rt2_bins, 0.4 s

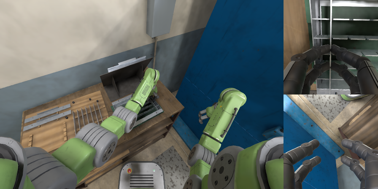R 385 -410 107, 0 0 -100, 22 97 0, 40, tips 18 -28 146, 18 28 147, -18 28 147, -18 -28 147. L 581 -61 59, 0 -3 -100, -49 87 -3, 0, tips 19 5 146, 18 -6 146, -18 -6 145, -18 5 145. Base. Head 0 53. Camera 98 7 768, 60 0 -80, 0 -100 0

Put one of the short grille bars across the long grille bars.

0 128 128 128 128 128 128 174 128 128 128 128 128 128 128 128 128 128 128 128 128 128 120 128 128 128 255 128 128 128 128 128 128 128 128 128 128 128 128 128 128 128 128 128
